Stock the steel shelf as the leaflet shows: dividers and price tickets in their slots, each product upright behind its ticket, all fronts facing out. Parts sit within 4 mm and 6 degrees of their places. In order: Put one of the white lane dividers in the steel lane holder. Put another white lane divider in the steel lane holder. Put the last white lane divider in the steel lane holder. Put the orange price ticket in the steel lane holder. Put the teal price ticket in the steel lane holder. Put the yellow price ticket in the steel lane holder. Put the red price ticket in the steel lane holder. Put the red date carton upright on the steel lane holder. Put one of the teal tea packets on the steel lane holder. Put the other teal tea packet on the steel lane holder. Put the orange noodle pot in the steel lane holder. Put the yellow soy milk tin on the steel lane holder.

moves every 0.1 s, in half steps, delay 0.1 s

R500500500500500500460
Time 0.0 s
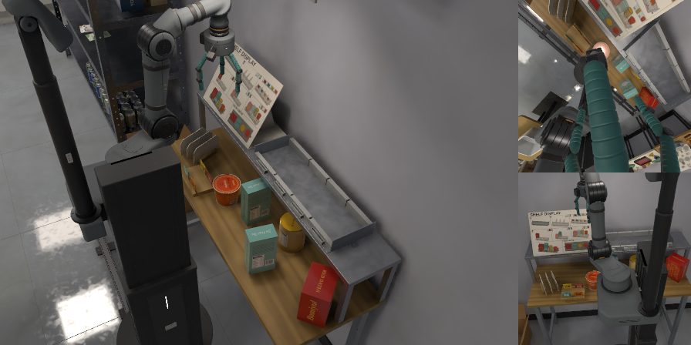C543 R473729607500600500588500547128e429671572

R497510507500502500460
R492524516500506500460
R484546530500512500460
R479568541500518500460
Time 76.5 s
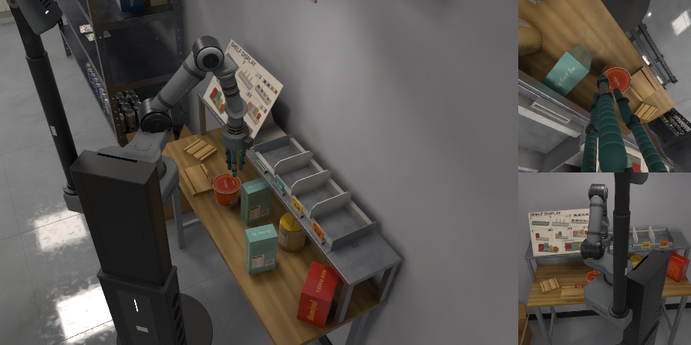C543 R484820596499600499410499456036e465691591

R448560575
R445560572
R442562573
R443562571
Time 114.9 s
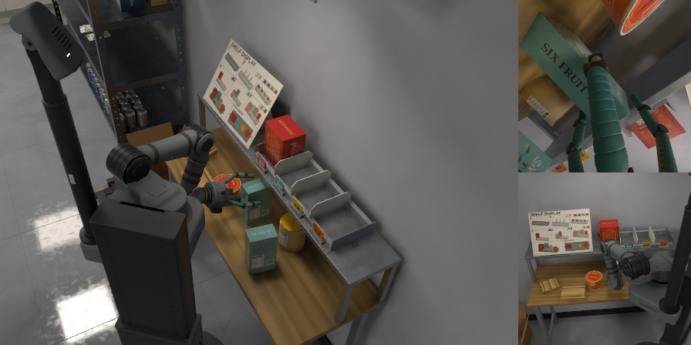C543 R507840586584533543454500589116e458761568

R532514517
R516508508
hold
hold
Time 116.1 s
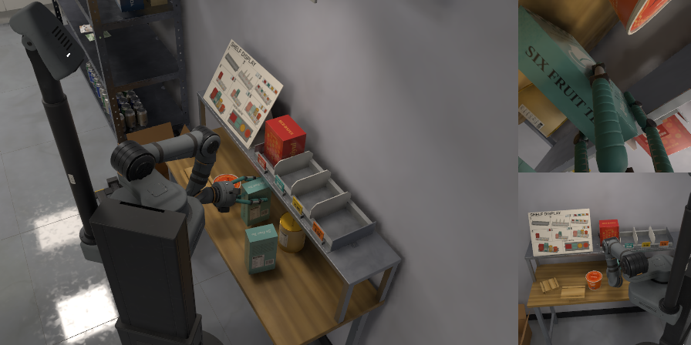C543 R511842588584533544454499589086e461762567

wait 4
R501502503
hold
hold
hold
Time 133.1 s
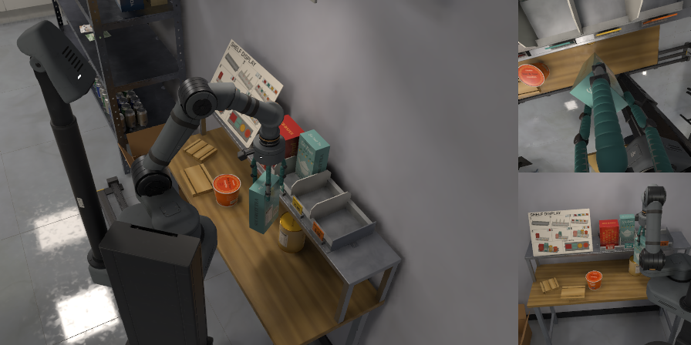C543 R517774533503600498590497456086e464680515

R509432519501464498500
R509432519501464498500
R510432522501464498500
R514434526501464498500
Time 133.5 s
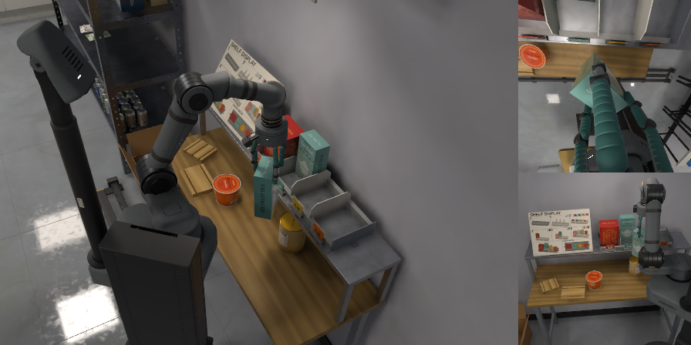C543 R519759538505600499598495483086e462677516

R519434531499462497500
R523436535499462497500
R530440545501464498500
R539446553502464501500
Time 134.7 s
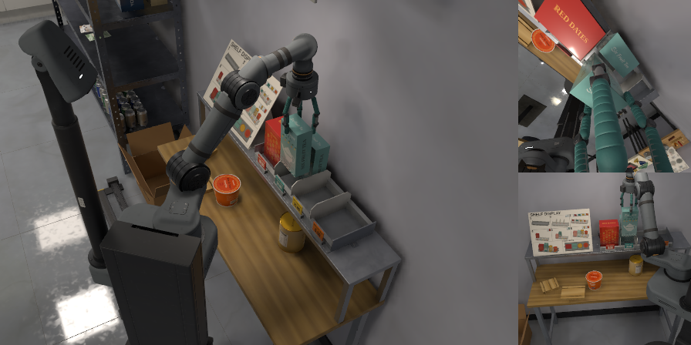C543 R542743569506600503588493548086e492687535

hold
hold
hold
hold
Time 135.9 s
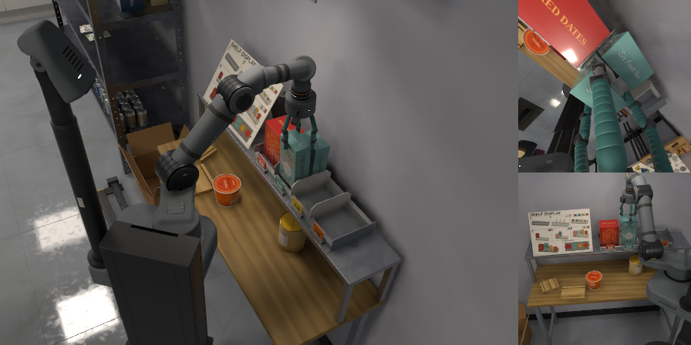C543 R543763569506600503588493548086e489691535

R500520500
hold
hold
R498498499
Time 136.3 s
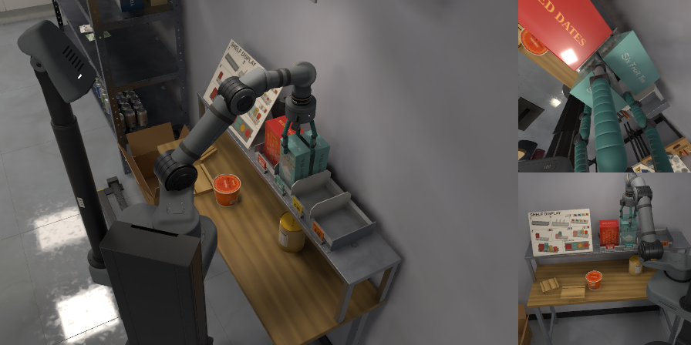C543 R543766569505600503588494548086e490692536

hold
R501506498
R502512496498500499508e498514504
Re500510504
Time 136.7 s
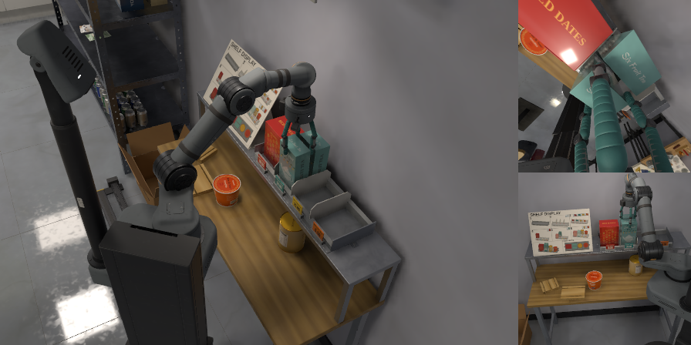C543 R543767569505600502588494548088e489694536

R498502499500500500500
hold
R500500500
hold
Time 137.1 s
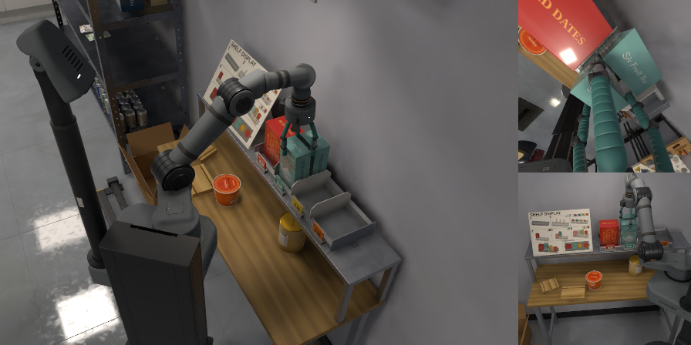C543 R543767569505600502588494548094e489694536

hold
hold
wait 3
R498480499
R496462500
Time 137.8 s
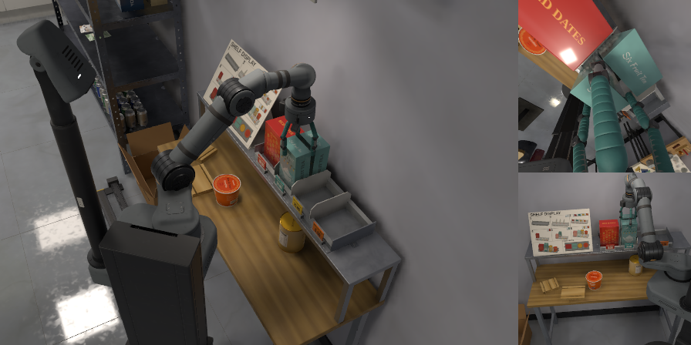C543 R543764569505600503588494548094e489693536

R491450500
R482448501
R455460506
R427482510499500502534
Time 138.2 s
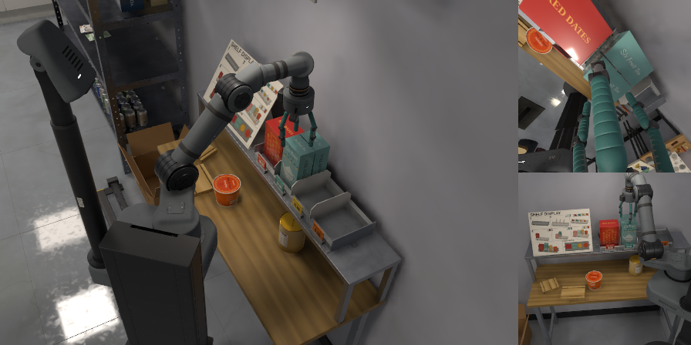C543 R536755570505600503588494548094e485688535

R407504515500502500500
R399520518500506500500
R402532517499508502500e428498498
R407544516498508504500
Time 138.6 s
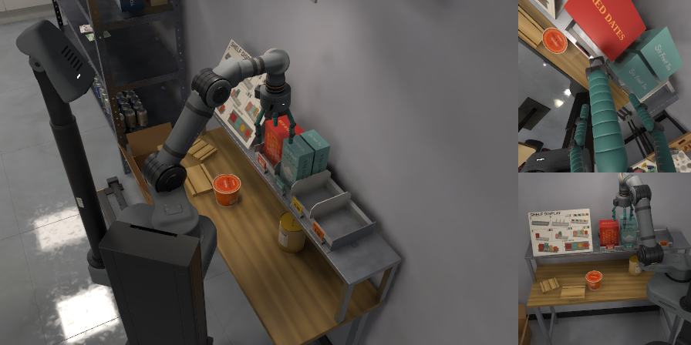C543 R514760574505600503590494544119e468685533

R413554517499510502500
R419560518499510502500
R424566518499510502500
R428572517499510502500
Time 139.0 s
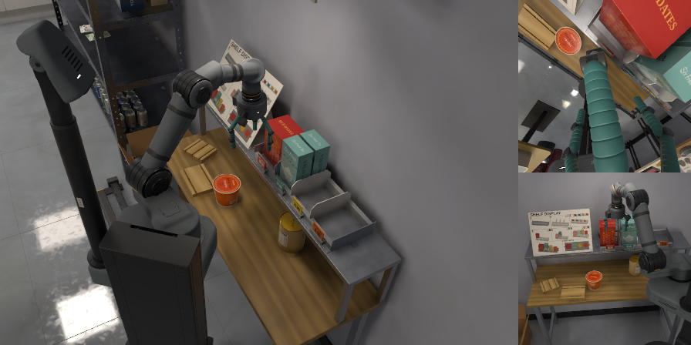C543 R499772577504600502593495537128e457687533

R433578517499510502500
R439580518499512502500
R442584520501512503500
R449586520502512501500e480544519
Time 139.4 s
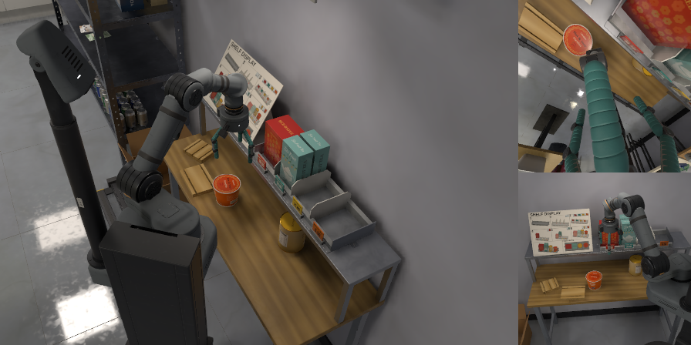C543 R485790581503600501596497529128e452693537

R453590520500512500500
R455592521502512501500
R460592525502512501500
R465594528501512503500
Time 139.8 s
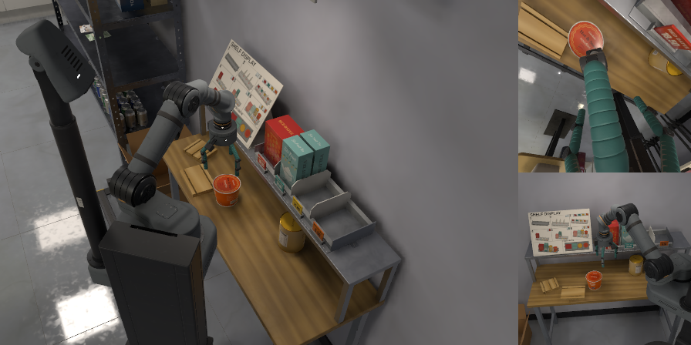C543 R475811586502600500598498519128e449704544

R473592534501510503500
R482592540502510501500
R493588549502510501500
R507584556502508501500
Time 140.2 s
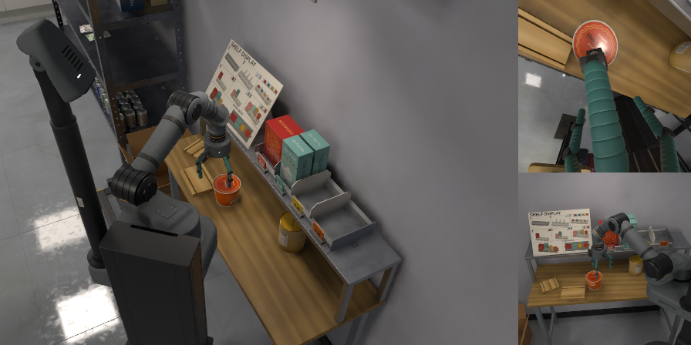C543 R471833596500600499599500510128e450720555

R524574564502508501500
R534560564503508499500
R533544553
R526530534504502500500e519548515
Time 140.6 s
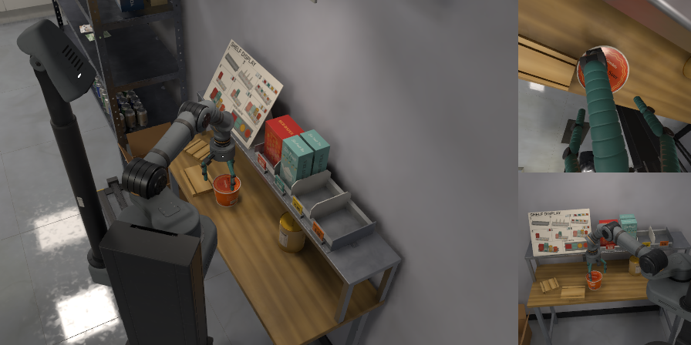C543 R477846608501600499600499505128e456736565

R514514517
hold
R503496503
hold
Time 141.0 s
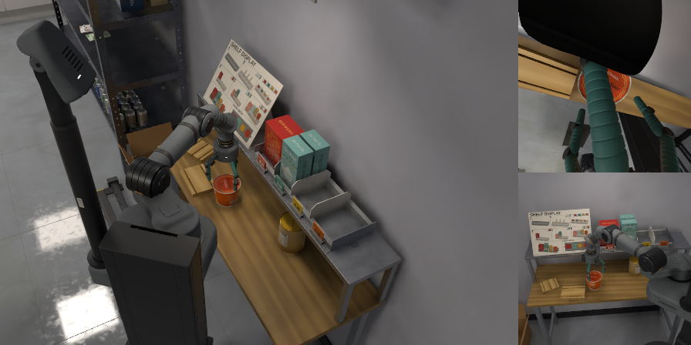C543 R478847609501600500600499505128e457739566

R502500501
hold
R500508500499500502500
R500524500
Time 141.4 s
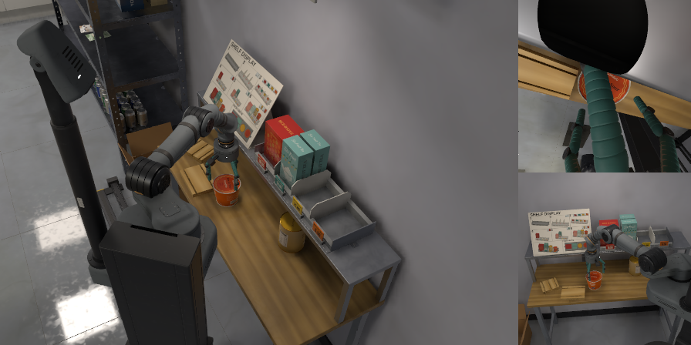C543 R478848609500600500600500505128e457740566

R501538498499500502500
R501544498
R500532500
R500514500
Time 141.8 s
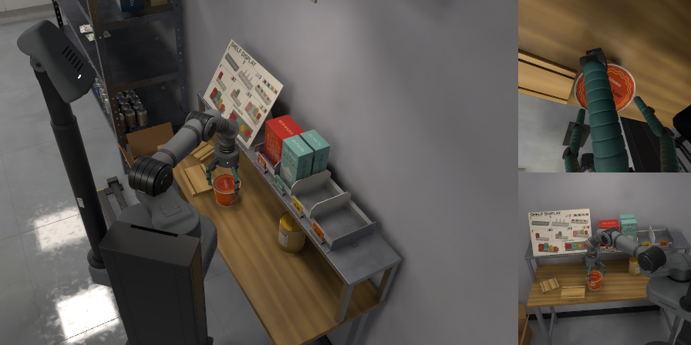C543 R478856609499600499600501505128e459746567

R500502500500500500500
R500500500
R500500500500500500488
hold
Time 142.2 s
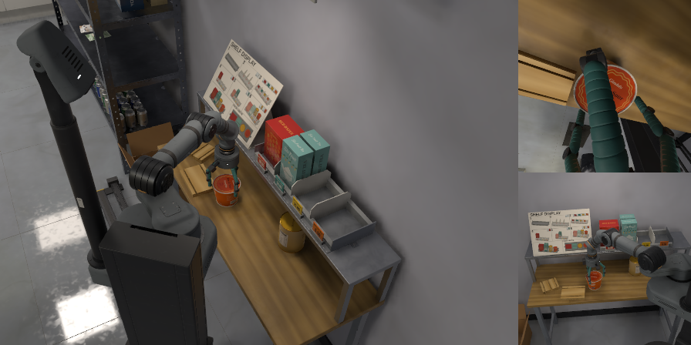C543 R478856609499600499600501505127e459746567

hold
hold
hold
hold
hold
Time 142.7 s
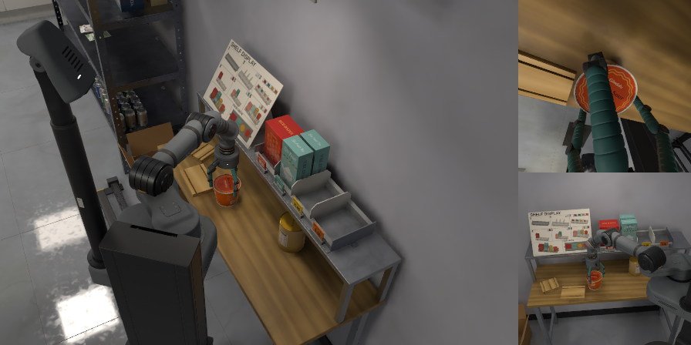C543 R478856609499600499600501505117e459746567

hold
R498484495
R498462486
R498438466500498500500
R501424445500496500500
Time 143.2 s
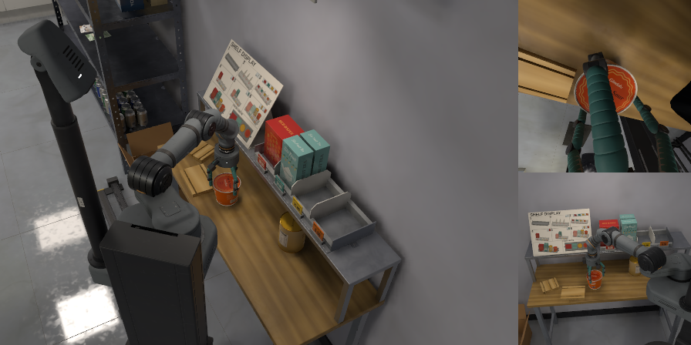C543 R478848605499600500600501506117e458738564

R506418434500494500500
R511420433498494499500
R518424431497494501500e499426445
R522432433497494501500
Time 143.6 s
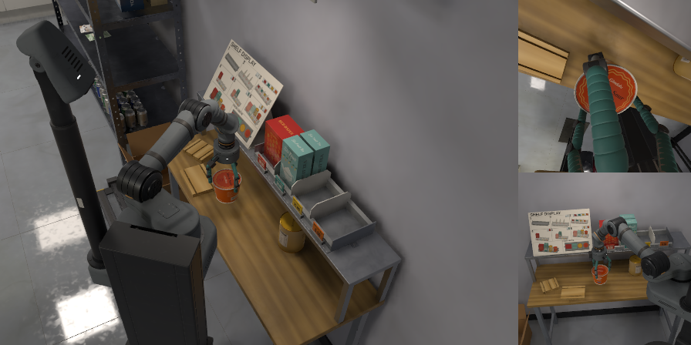C543 R480831591499600501599500510117e456720552

R520448443
R515466458
R509484480
hold
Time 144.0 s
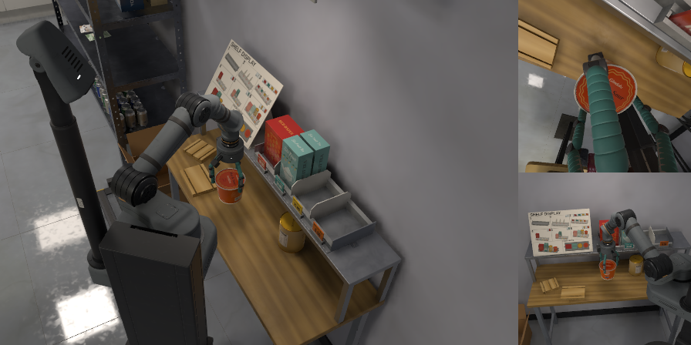C543 R483823582499600501599501512117e457711545

R500500500
R500500500498500499500
hold
hold
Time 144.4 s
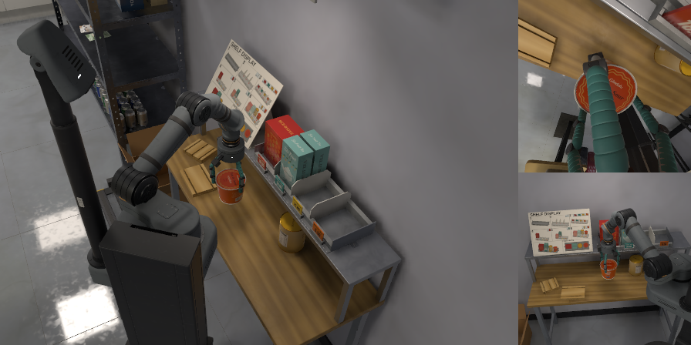C543 R483823582500600500599500512117e457712545

B499499500
B493493500
B482483500
R503496495 B471474500
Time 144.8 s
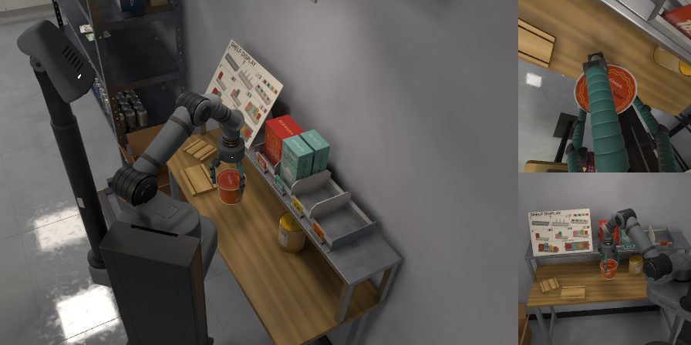C543 R484823580500600499599500512117e459712541

B466470500
B469472500
B478480500
B491492500
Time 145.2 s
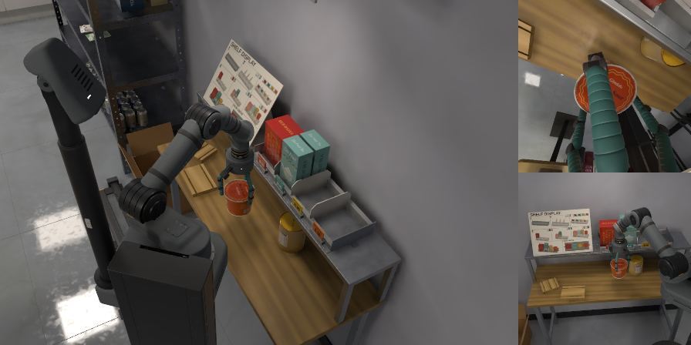C543 R494822562499600500599501511117e468712526

hold
hold
hold
hold
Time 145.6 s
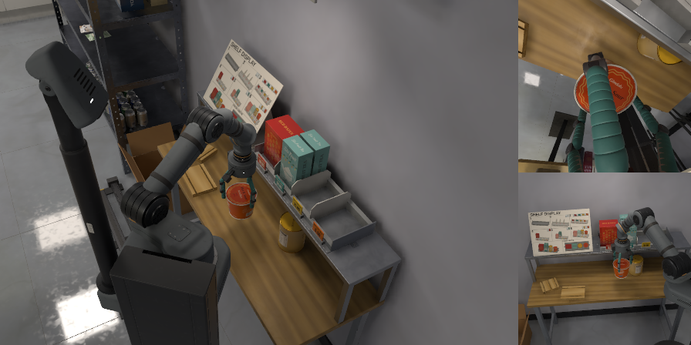C543 R494823563500600499599500512117e468712526

hold
hold
hold
hold
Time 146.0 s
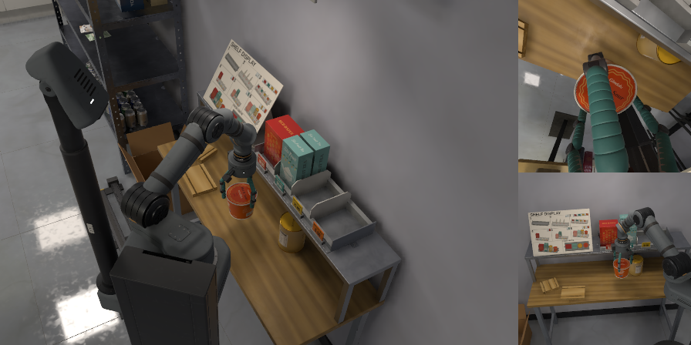C543 R494823562500600499599500511117e468712526

hold
R515486491
R528472482
R543454469
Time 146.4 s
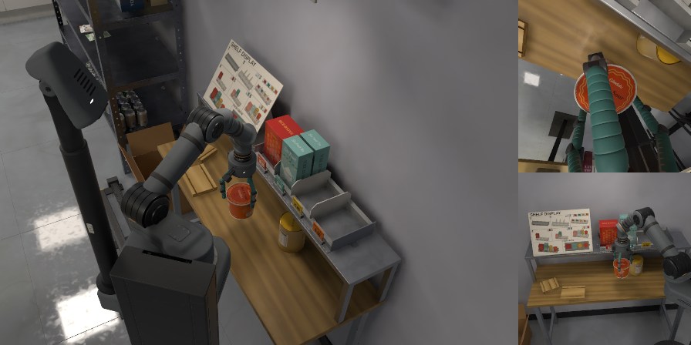C543 R496821561500600500599500512117e469709524

R551438455
R552424449500498500500
R544420448500496500500
R543418449498496499500
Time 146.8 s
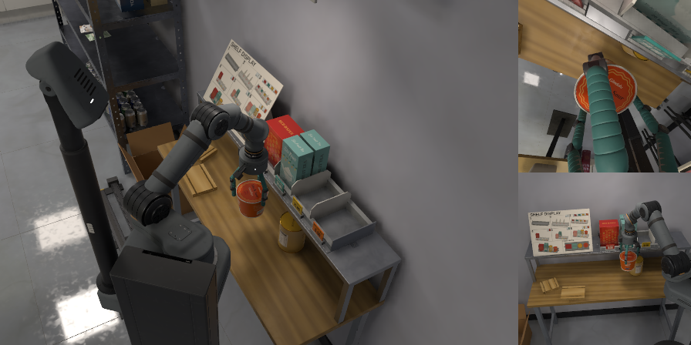C543 R508804550500600501599500513117e472698515

R544418452497496501500
R549418452497494501500
R552420454500494500500
R559422454500494500500e519474473
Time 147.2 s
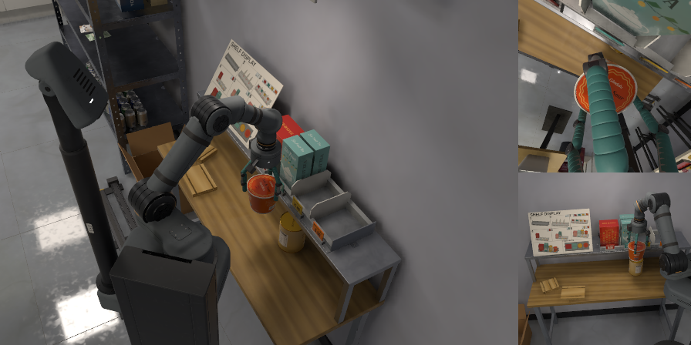C543 R518787539500600500598500517117e474689508

R562424456498492499500e523484480
R568432458497492501500
R574438459499492502500
R584446462500492500500
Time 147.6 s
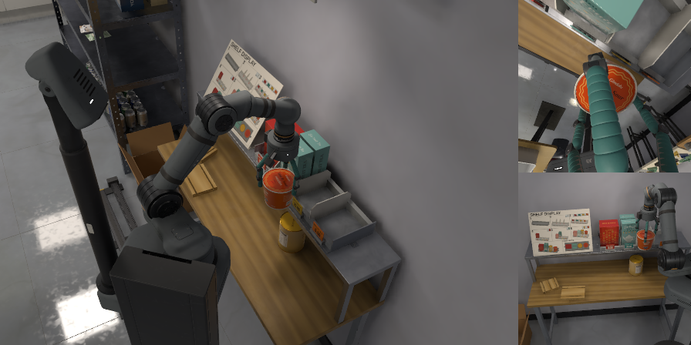C543 R530773531500600500597500522117e482685504

R589454464501494498500
R595468467498494499500
R599478471498494499500
R604492475500494500500
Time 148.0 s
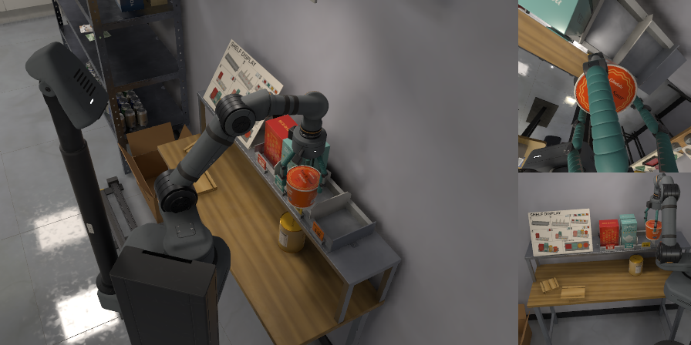C543 R552763523500600499596500528117e498687503

R603502477503496499500
R601512481501496498500e589540497
R593518485501496498500
R570524491
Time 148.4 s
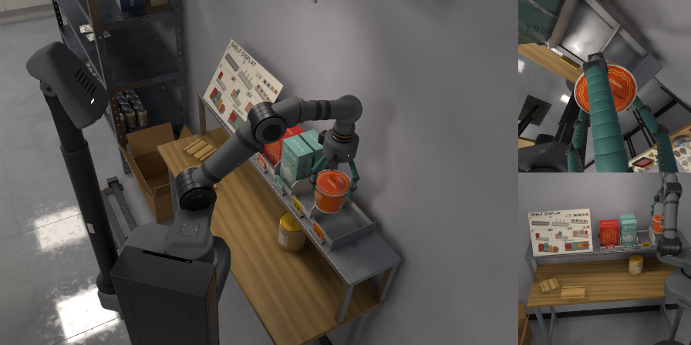C543 R574765518499600499595501532117e519695503

R546524495
R520514500
hold
hold
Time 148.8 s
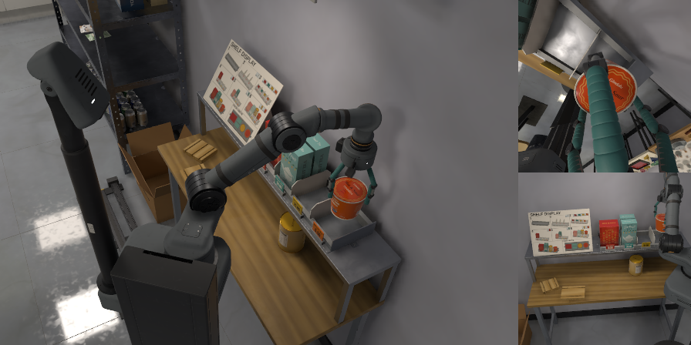C543 R581769517499600500595501532117e524698502

R500498500501500498500
R502502501
R502512501
R499526502499500502500
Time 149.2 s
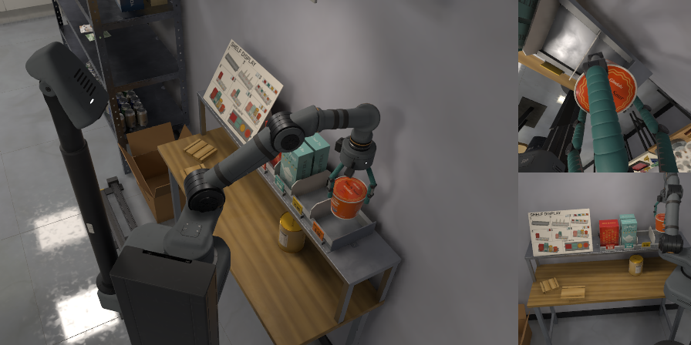C543 R581770518500600500595500532117e524698502

R499544502
R502558501
R500564500
R498560499
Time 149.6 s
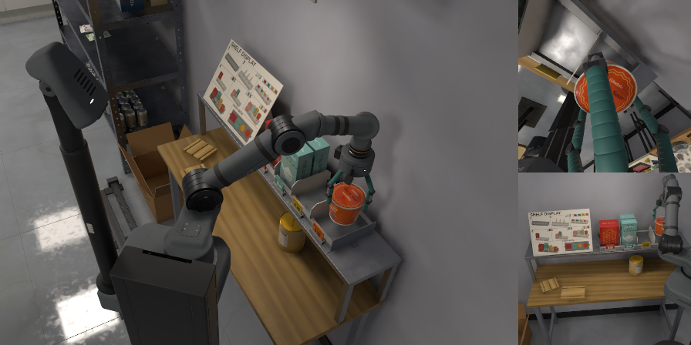C543 R581782518499600500595501532117e525703503

R498552499e498532504
R500540500e503528503
R500522500
R500506500
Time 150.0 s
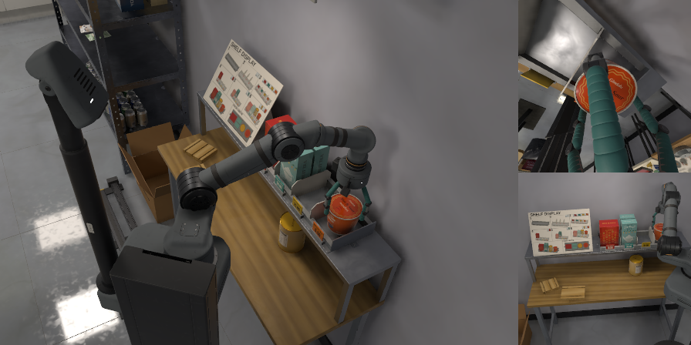C543 R581791518499600500595501532117e525709504

hold
hold
R500502500
R500508500
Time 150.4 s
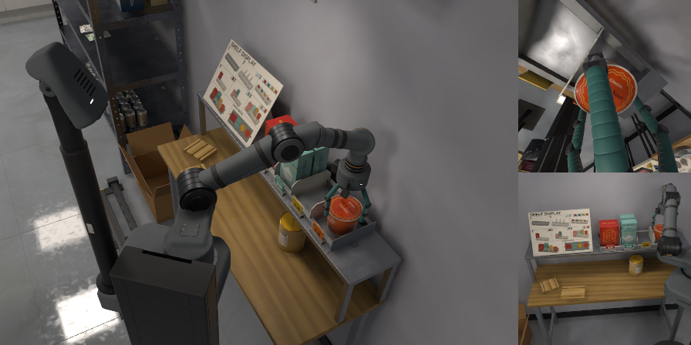C543 R581791518500600500595500532117e525709504

R500508500
R500508500500500500509
hold
hold
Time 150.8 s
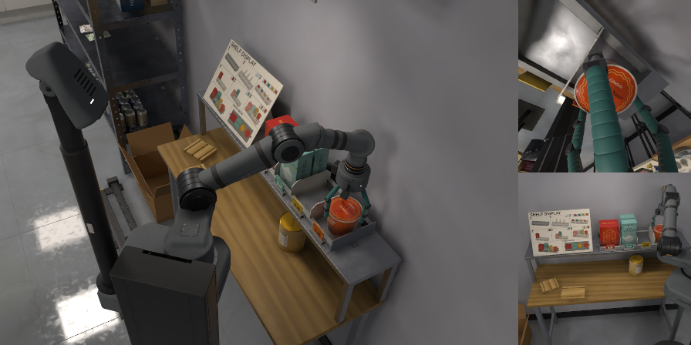C543 R581792518500600500595500532119e525709504

hold
hold
hold
R500480500
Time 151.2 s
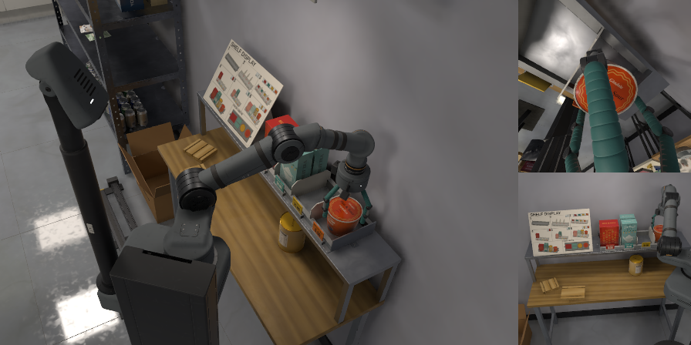C543 R581793518500600500595500532126e525709504

R496462500
R479460502501500498500
R458468505503500495500
R430476509503500488500
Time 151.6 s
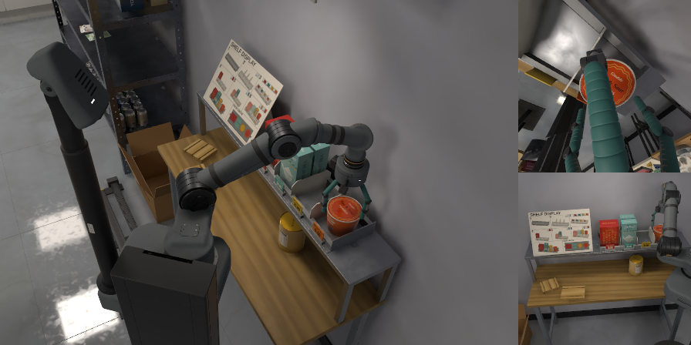C543 R575784518503600501595497532126e519703503

R412484510504502486500
R438492506e430464494
Re484470501
Re509472504
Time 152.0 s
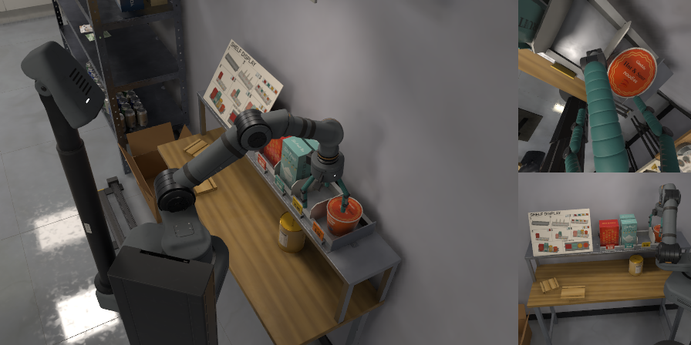C543 R564782520509600503595490531126e503695502

R506504501
hold
Re513454500
Re521442498
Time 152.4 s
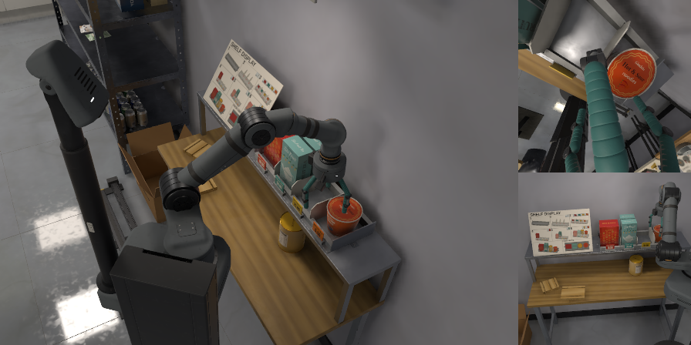C543 R563783520508600503595491531126e505691503

R508502497500500500500e516462494
Re513478495
Re513480495
R496498500e514482493
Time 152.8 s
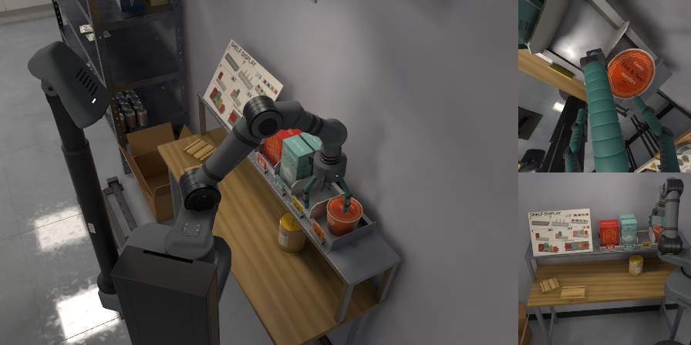C543 R564783520508600502595491531126e508684501

Re513482491
Re513484491
Re514486489
Re515488487
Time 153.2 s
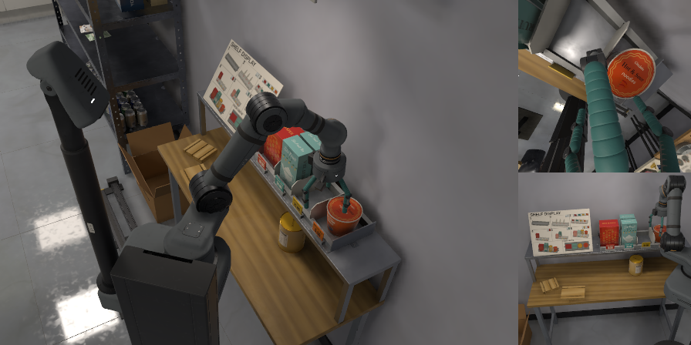C543 R565783520508600502595491531126e511681500

Re513488486
Re513490486
Re514492484
Re515492483
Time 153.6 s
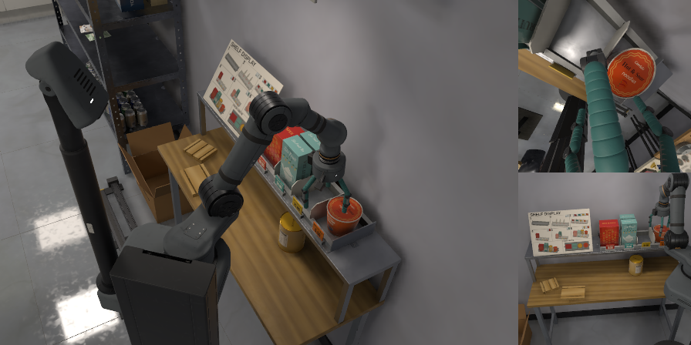C543 R565783520508600502595491531126e513678497

Re515492483
Re515494481
Re515496481
Re514498480
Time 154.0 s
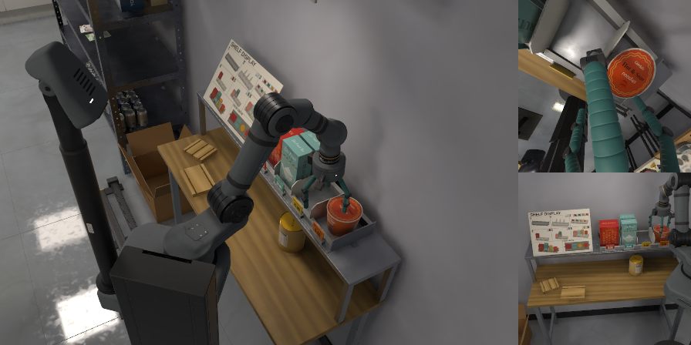C543 R565783520509600502595491531126e516677493

Re515498478
Re515500478
R498500499e515500478
Re515502478
